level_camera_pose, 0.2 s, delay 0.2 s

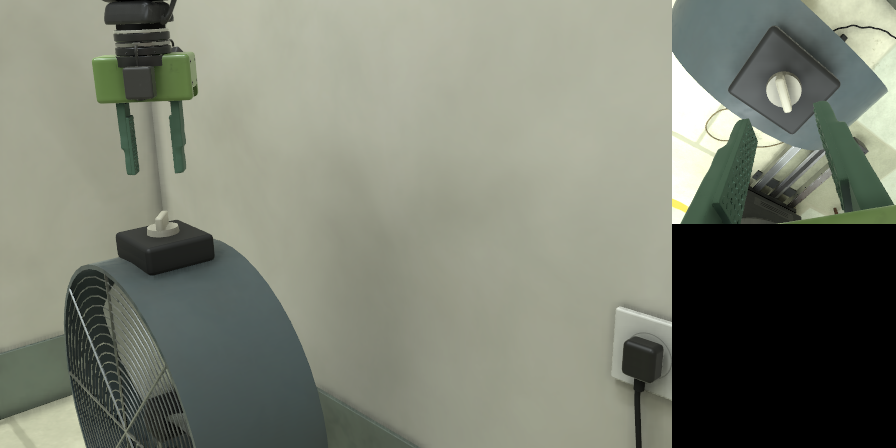R -227 189 899, 0 100 0, 100 0 1, 46. Camera 788, -1 28 96, 100 4 0
R443547475500600500600500501046

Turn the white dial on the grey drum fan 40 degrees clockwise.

R443540475500600500600500501056
